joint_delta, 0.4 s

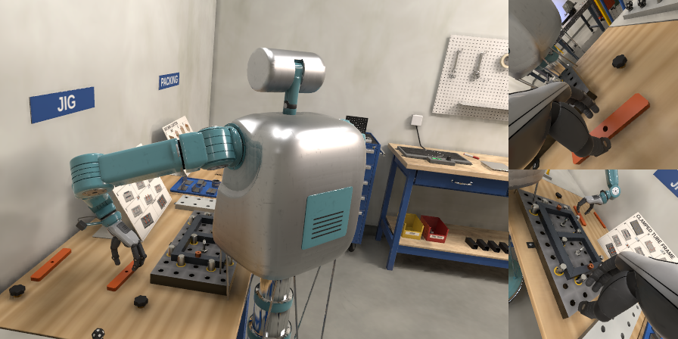R joints 56 65 -71 119 87 -51 -28, 370 -196 165, 0 0 -100, 28 96 0, 27, tips 15 26 124, 24 68 125, 6 68 125. L joints 63 63 -96 85 112 -76 -129, 302 367 41, 0 0 -100, 77 63 0, 47, tips 15 -16 124, 24 -78 125, 7 -78 125. Torso joints 430. Base. Camera -749 749 733, 74 -60 -30, -61 -79 10

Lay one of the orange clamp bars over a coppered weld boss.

R497528513483521509490499t500500500i500500500m500499500 L495497500494499505496501t500500500i500500500m500500500 B500500500
